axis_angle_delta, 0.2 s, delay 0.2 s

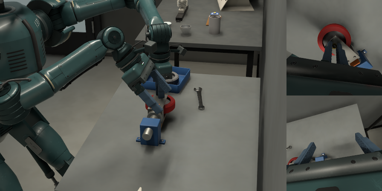R 618 -60 216, 62 15 -77, 23 -97 -1, 110. L 499 181 93, -1 0 -100, 69 -73 -1, 13. Base. Camera 1096 -1073 804, -41 79 -46, 89 45 -3

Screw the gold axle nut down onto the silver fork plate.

right position: 0.0 0.0 0.0
left position: 0.1 -0.1 0.0; rotation: 0.00 0.00 -1.00 42.6; gripper: 0.0
base: 0.0 0.0 0.0
